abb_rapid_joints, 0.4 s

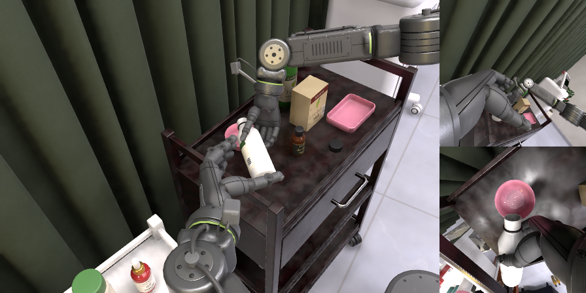R joints 69 7 -71 38 98 -75 108, 616 33 800, -12 94 -33, -3 -33 -94, 40, tips 18 10 105, 17 63 105, 2 62 110, -11 61 102, -24 51 92. L joints 77 78 -87 100 -7 44 169, 489 226 1013, -26 -95 -18, -97 26 -1, 80, tips 13 7 104, 18 -86 105, 4 -86 105, -11 -86 102, -23 -84 88. Torso joints 640. Camera 296 541 1440, 42 -53 -73, -83 -55 -8
T_ROB_R: MoveAbsJ [69.1,6.9,-71.3,38.3,98.4,-74.6,107.7], vmax, fine, tool0;
T_ROB_R: g_MoveTo 39.9;
T_ROB_R: Set_thumb [18.1,10.0,104.9];
T_ROB_R: Set_index [17.4,62.7,105.2];
T_ROB_R: Set_middle [2.3,62.3,109.7];
T_ROB_R: Set_ring [-10.8,60.6,101.6];
T_ROB_R: Set_little [-23.5,50.8,91.8];
T_ROB_L: MoveAbsJ [77.4,77.7,-87.2,100.2,-6.8,44.3,168.8], vmax, fine, tool0;
T_ROB_L: g_MoveTo 79.9;
T_ROB_L: Set_thumb [12.9,6.6,104.2];
T_ROB_L: Set_index [17.6,-86.0,105.3];
T_ROB_L: Set_middle [3.5,-85.7,105.2];
T_ROB_L: Set_ring [-10.7,-86.2,102.1];
T_ROB_L: Set_little [-23.2,-83.9,87.9];
Set_torso [640.1];

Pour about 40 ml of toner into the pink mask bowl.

T_ROB_R: MoveAbsJ [69.2,6.9,-71.3,38.3,98.5,-74.7,107.7], vmax, fine, tool0;
T_ROB_R: g_MoveTo 25.0;
T_ROB_R: Set_thumb [17.0,50.0,91.9];
T_ROB_R: Set_index [17.2,45.2,100.4];
T_ROB_R: Set_middle [3.9,37.6,99.9];
T_ROB_R: Set_ring [-10.3,57.1,100.9];
T_ROB_R: Set_little [-23.5,50.7,91.8];
T_ROB_L: g_MoveTo 80.0;
T_ROB_L: Set_thumb [13.1,7.4,104.8];
T_ROB_L: Set_index [17.7,-86.1,105.6];
T_ROB_L: Set_middle [3.6,-85.9,105.2];
T_ROB_L: Set_ring [-10.6,-85.7,102.0];
T_ROB_L: Set_little [-23.1,-85.3,86.9];
